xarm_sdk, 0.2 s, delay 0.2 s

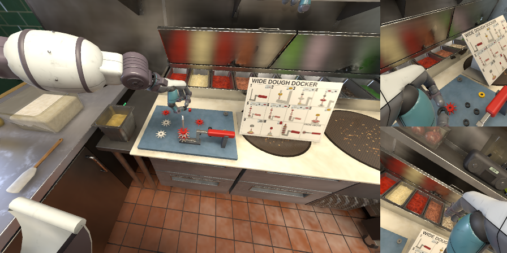R 682 -125 1461, 0 0 -100, 100 0 0, 119, tips 21 -14 152, 30 130 154, 6 130 155. L 601 161 1108, -4 -32 -95, -96 27 -5, 7, tips 24 -38 133, 27 -74 135, 9 -56 79. Base. Head 14 48. Camera 156 20 1501, 65 17 -74, 25 -97 0
right.set_servo_cartesian([681.7, -124.8, 1461.5, -179.8, -0.2, 90.0])
right.set_gripper_position(850)
right.move_thumb(21.3, -13.6, 151.9)
right.move_index(30.0, 129.6, 153.6)
right.move_middle(5.7, 130.3, 154.5)
left.set_servo_cartesian([600.8, 160.6, 1108.2, -176.7, -18.5, -107.0])
left.set_gripper_position(48)
left.move_thumb(24.3, -37.8, 133.1)
left.move_index(26.7, -73.9, 135.3)
left.move_middle(9.0, -56.2, 78.8)
base.move(0.0, 0.0, 0.0)
head.move(14.5, 47.7)

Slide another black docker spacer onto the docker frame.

right.set_servo_cartesian([682.1, -124.9, 1460.9, -179.8, -0.1, 90.0])
left.set_servo_cartesian([558.7, 157.1, 1113.0, -177.5, -18.4, -105.3])
left.set_gripper_position(0)
left.move_thumb(24.6, -45.7, 130.0)
left.move_index(28.0, -65.9, 131.3)
base.move(0.1, -0.1, 0.0)
head.move(14.4, 47.6)
